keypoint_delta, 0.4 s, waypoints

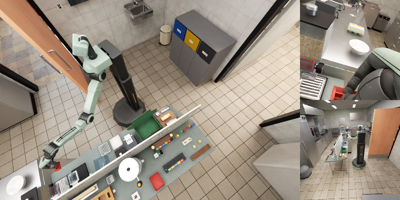R -819 1079 -75, 5 96 -27, -95 -5 -32, 0, tips 20 47 148, 23 63 150, 8 54 76, -13 52 67. Base. Camera 1353, -4 91 42, 100 4 0

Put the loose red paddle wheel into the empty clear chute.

R537487463500501499500501499t502514495i503484493m500500500r500500500 B500500500
